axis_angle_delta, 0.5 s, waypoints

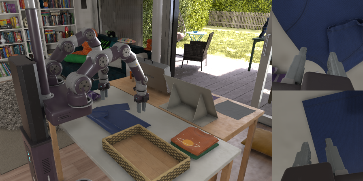R 513 -154 893, 0 0 -100, -100 -1 0, 31. L 411 163 913, -1 0 -100, -84 -55 1, 42. Base. Camera -378 -1197 1602, 58 72 -38, 78 -63 0

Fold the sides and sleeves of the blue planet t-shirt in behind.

right position: 0.4 -2.7 -0.4; rotation: -0.99 0.14 -0.06 0.2
left position: 4.9 0.0 -0.2; rotation: -0.03 -0.02 -1.00 20.6; gripper: 3.9
base: 0.0 0.0 0.0
